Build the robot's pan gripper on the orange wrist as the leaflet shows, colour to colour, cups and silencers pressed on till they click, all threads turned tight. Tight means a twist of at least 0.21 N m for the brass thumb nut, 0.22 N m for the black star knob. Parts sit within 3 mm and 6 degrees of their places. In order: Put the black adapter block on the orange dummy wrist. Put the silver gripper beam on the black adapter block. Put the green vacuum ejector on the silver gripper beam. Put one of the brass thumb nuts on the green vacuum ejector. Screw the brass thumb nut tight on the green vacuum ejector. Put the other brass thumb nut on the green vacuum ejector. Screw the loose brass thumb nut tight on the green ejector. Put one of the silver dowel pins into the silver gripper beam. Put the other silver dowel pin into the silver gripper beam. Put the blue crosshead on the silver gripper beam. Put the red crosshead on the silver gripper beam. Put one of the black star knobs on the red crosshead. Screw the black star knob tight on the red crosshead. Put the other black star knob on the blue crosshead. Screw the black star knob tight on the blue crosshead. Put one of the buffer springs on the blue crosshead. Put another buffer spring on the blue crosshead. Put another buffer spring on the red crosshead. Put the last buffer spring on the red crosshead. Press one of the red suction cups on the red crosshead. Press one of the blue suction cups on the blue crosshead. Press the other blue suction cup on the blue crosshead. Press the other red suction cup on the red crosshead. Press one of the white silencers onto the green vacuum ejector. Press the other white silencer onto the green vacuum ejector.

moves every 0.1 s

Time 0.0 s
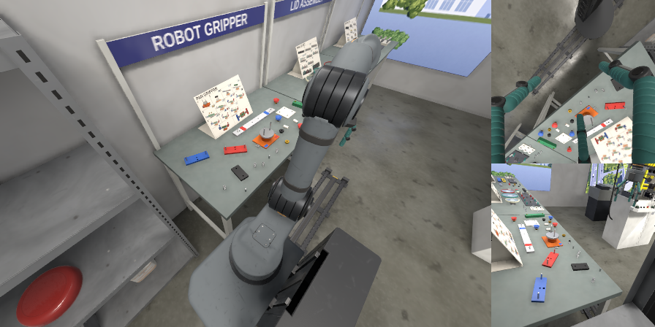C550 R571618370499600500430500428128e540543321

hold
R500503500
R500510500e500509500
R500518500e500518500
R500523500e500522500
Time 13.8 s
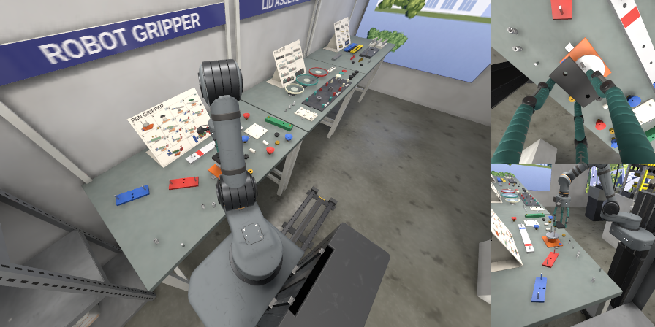C550 R475660392499600500425500567076e485550347

B500494500
hold
hold
hold
hold
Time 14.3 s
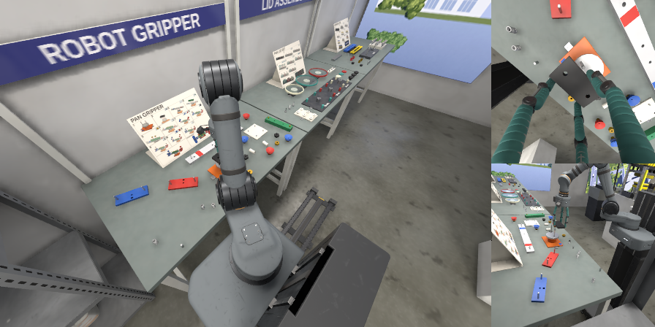C550 R475660392500600500425500566076e487550348

R507500507
R513499513
R515499514
R513500513
R509500510
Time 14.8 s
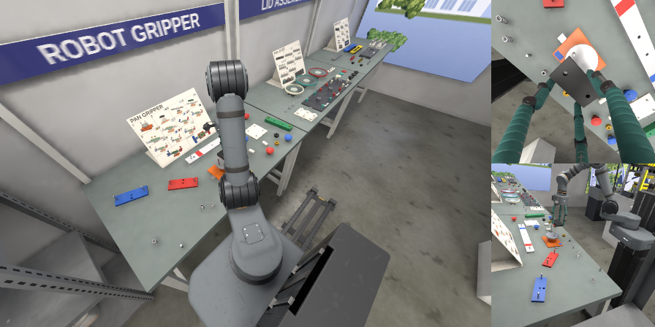C550 R481660399500600499425500567076e490551352

R506499506
hold
hold
hold
hold
hold
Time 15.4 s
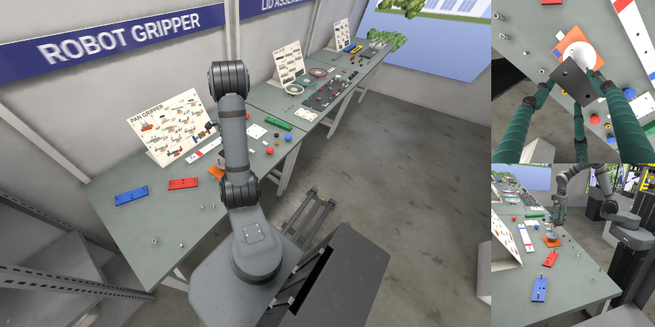C550 R482660400500600500425500567076e491552353

hold
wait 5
R487502502500501500500
R475504504
R475506504
R484508503
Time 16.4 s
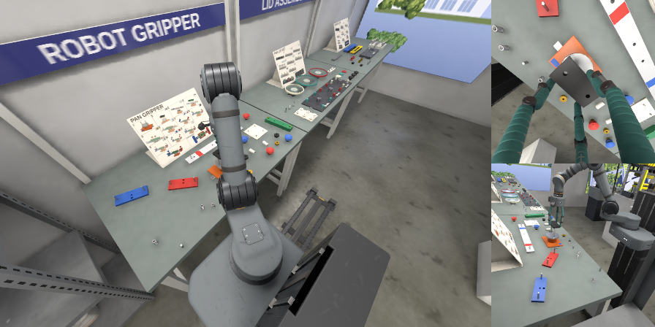C550 R474662401500600499426501567076e486554355

R493507502
R499506501
R500505499500501500500
R500505499
hold
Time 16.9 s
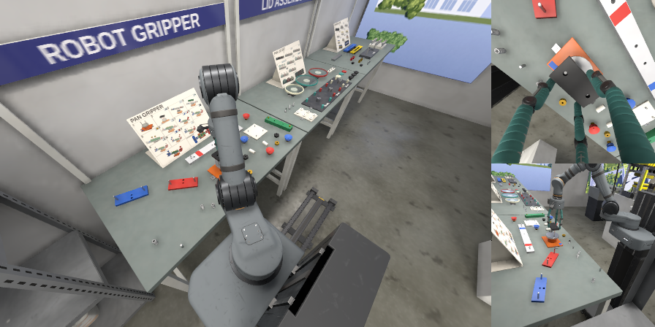C550 R473666401500600499427501568076e484555357

hold
hold
hold
R500509500
R500519500
R500524500
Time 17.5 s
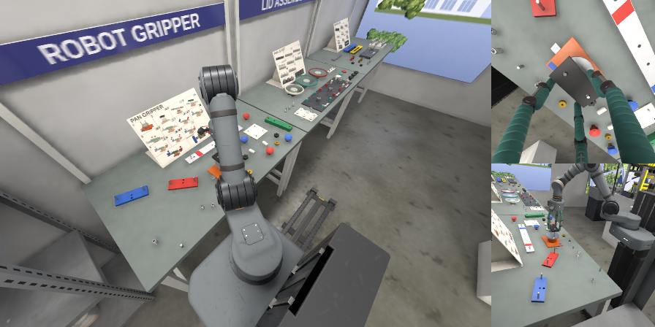C550 R473670401500600499426501568076e483557359

R500523500
R500520500
R500516500
R500512500
R500508500
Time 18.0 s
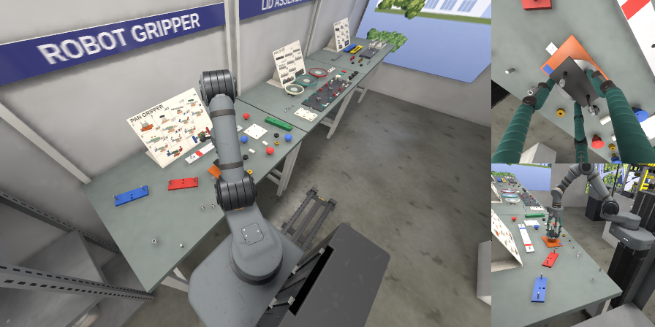C550 R473680401500600499427501568076e482562364

R500504500
hold
hold
R500503500500500500511
hold
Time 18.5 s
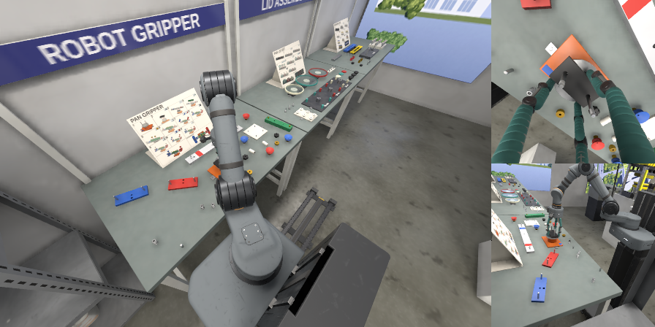C550 R473681402500600499427500568077e482562365

hold
hold
hold
hold
R500486500
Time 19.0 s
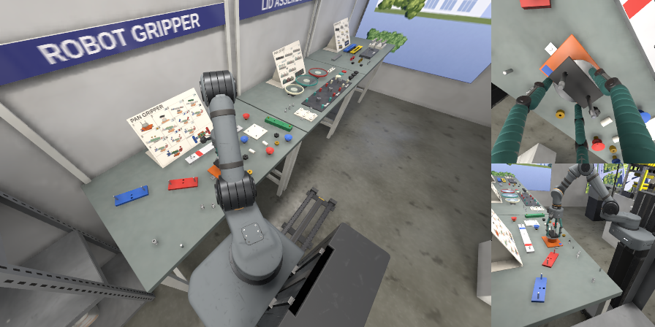C550 R473681401500600499427500568087e482563365

R501471500500500500460
R505459503500500500460
R511458507500501500460
R523471517500503500460
R532489524499504499466
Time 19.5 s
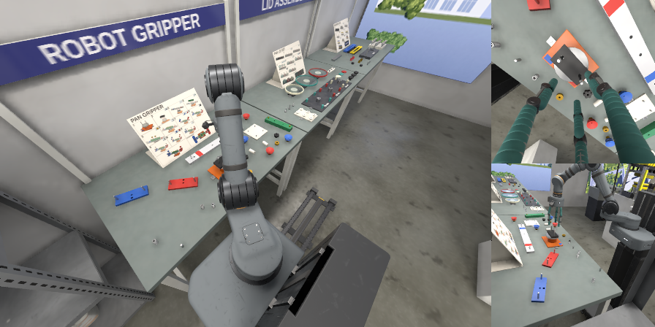C550 R480663407500600500428500570063e488556358

R534512525499504500500
R532529523500504500500
R529536520501504500500
R526534518501503500500
R522528516501502500500
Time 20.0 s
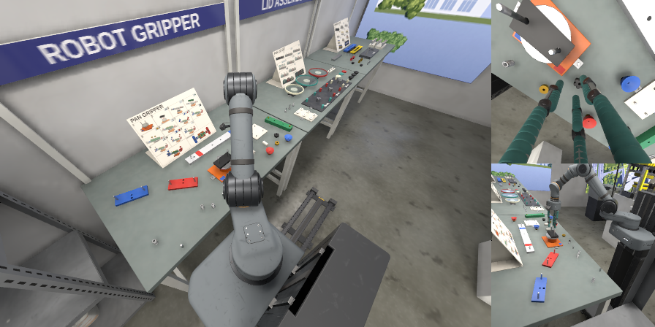C550 R495676417500600499433500574042e497566371

R517522513501502500500
R511515508
R507510505
hold
R501501501
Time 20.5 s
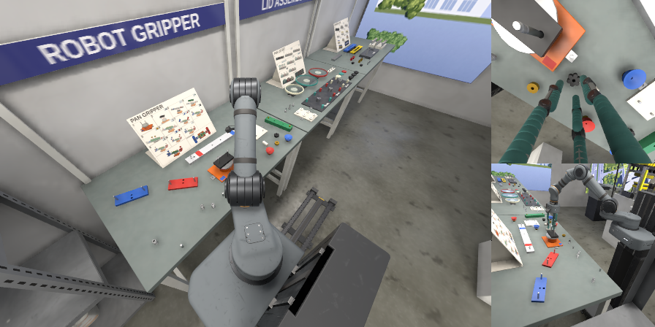C550 R500684421500600500434500575042e501572377

hold
hold
R500500500
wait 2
R499509501500502500500
R499517501
R499520501500501500500
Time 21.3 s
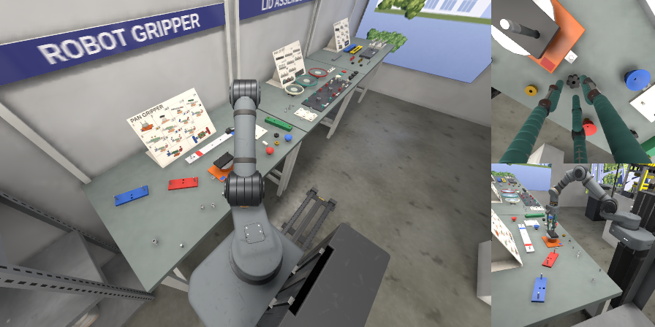C550 R500688422500600500435500576042e500574378

R499517501500501500500
R499515500
R500513500
R500508500
hold
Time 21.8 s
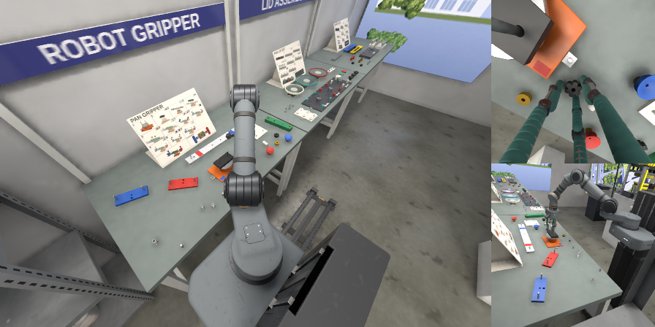C550 R500696422500600500436500577042e500579381

hold
R500499500500500500476
R500500500
hold
hold
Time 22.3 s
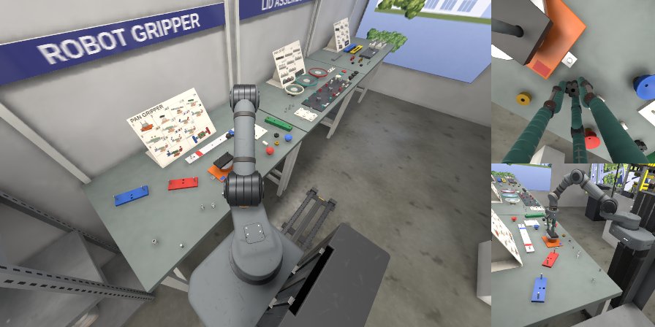C550 R500695422500600500436500577030e500579381

hold
hold
hold
hold
hold
hold
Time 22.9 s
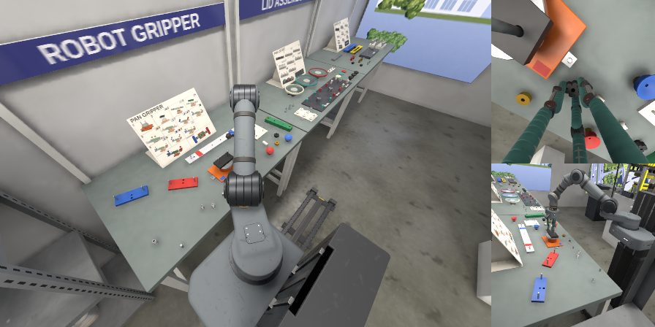C550 R500695422500600500436500577029e500579381

R504489493
R510479485
R518483473
R523496466
R517508475
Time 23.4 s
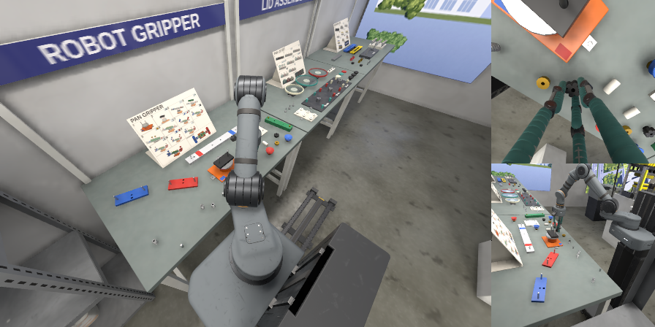C550 R508690410500600501436499577029e504570375

R507514489
R501514497
R500511500
R500506500
hold
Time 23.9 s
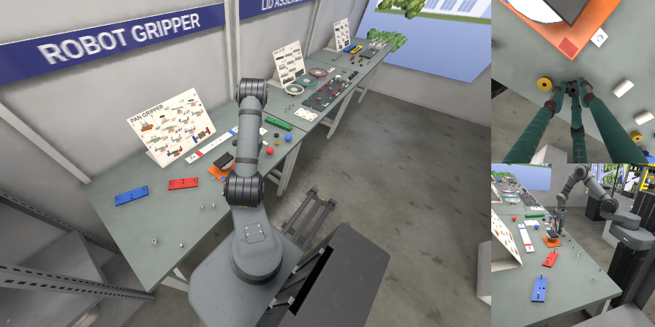C550 R509695409500600500436500577029e506572377

hold
R500501500500500500513
hold
hold
hold
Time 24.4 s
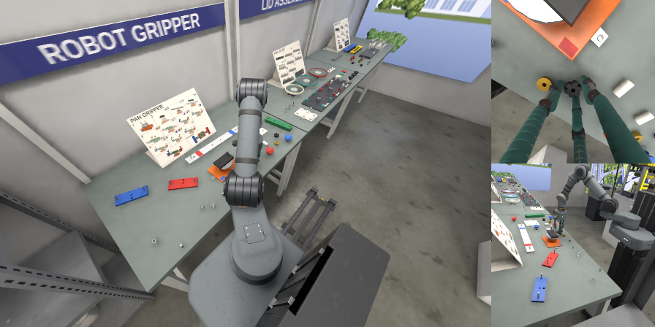C550 R509696408500600500436500577042e506572376

hold
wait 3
R500487501
R500475504500499500496
R500475519500497500500
R500483535500494500500
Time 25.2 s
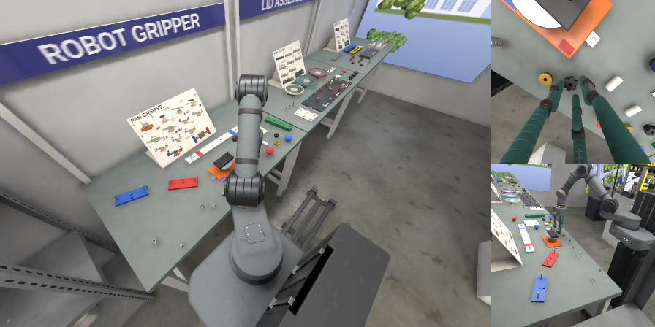C550 R509688412500600501435500576038e506569375

R501492543499493500500
R501497542500493500500
R500499535500494500500
R500499528501495500500
R501500520501497500500
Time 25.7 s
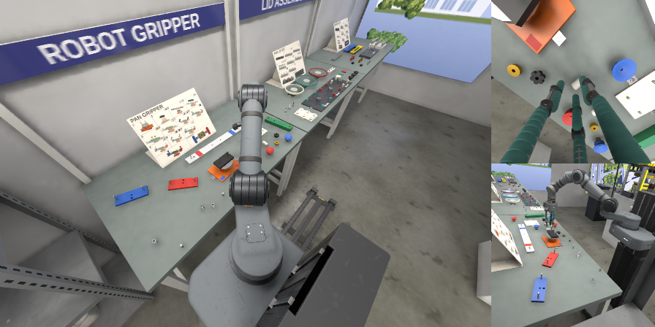C550 R509685432500600499426501567038e507581382

R500500513501498500500
hold
hold
hold
hold
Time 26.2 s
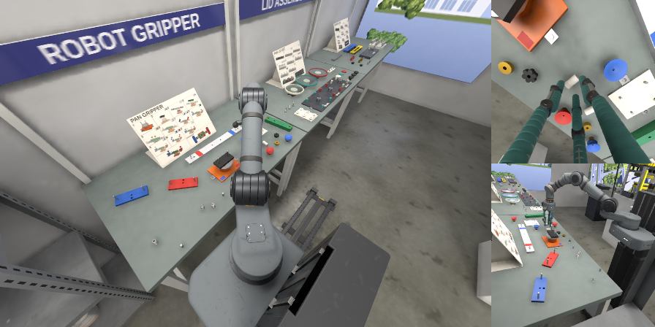C550 R509685435500600500425500566038e507583384

hold
R501509501
R501517501
R501519500
R500517500
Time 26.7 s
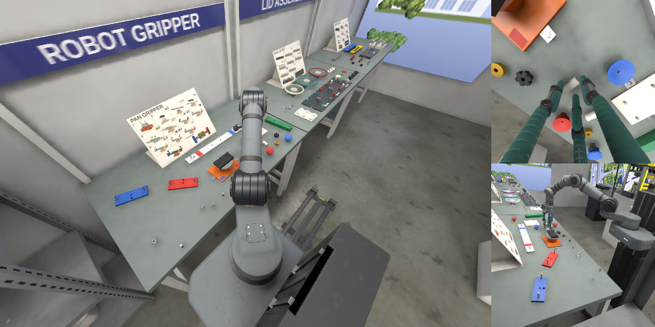C550 R509692435500600500425500566038e507587385

R500516500
R500513500
R500508500
hold
hold
R500500500500500500476
